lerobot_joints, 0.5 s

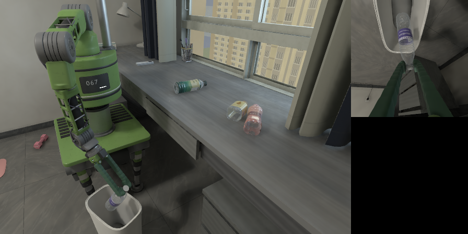R joints 21 94 96 -48 -40 -11, 575 -31 482, 45 34 -83, -57 82 2, 29. Torso joints 12. Camera 1323 -187 1279, -75 45 -49, 52 85 -1
{"j1.pos": 21.0, "j2.pos": 93.6, "j3.pos": 96.2, "j4.pos": -47.6, "j5.pos": -40.2, "j6.pos": -10.7, "grip.pos": 21, "t1.pos": 11.7}

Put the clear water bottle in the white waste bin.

{"j1.pos": 19.4, "j2.pos": 106.3, "j3.pos": 80.8, "j4.pos": -43.1, "j5.pos": -34.4, "j6.pos": -9.3, "grip.pos": 0, "t1.pos": 11.7}
